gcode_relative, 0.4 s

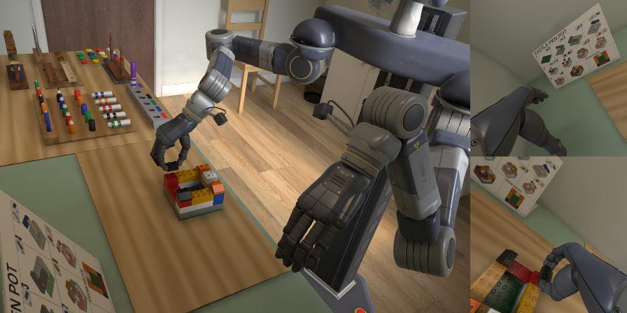R 479 -292 122, 0 0 -100, 97 -24 1, 26, tips 15 27 124, 24 68 125, 6 68 125, -10 43 56, -22 42 51. L 547 187 288, 0 0 -100, -100 0 0, 96, tips 15 12 123, 21 -106 124, 4 -106 125, -13 -107 122, -28 -104 102. Base. Camera 962 393 718, -61 -57 -55, -74 66 12

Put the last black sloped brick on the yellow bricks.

T1 G91 G1 X-1.5 Y1.2 Z-25.0 A-0.2 B0.4 C0.5 S11.3
T1 M100 (thumb) 0.5 0.9 0.0
T1 M100 (index) -0.5 -1.1 0.0
T1 M100 (middle) 0.1 -1.0 0.0
